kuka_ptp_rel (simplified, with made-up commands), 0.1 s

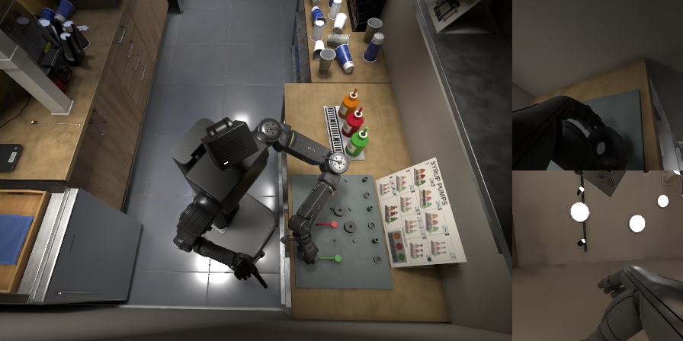R joints -20 14 -2 138 28 50 -29, 353 -246 371, 80 -18 57, -57 2 82, 81, tips 13 -10 103, 18 89 104, 3 90 105, -11 90 102, -24 88 86. L joints 69 22 -95 112 31 -73 82, 451 -44 66, -2 -7 -100, -95 31 0, 46, tips 12 -3 105, 20 -61 105, 5 -63 104, -8 -34 49, -18 -33 44. Torso joints 772. Base. Camera 381 -273 1275, -25 33 -91, 81 58 -1

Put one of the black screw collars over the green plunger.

L: GRIP(31.6)
L: SET_ring({ring_x 0.1, ring_y -0.8, ring_z -1.6})
L: SET_little({little_x -0.4, little_y -1.0, little_z -0.6})
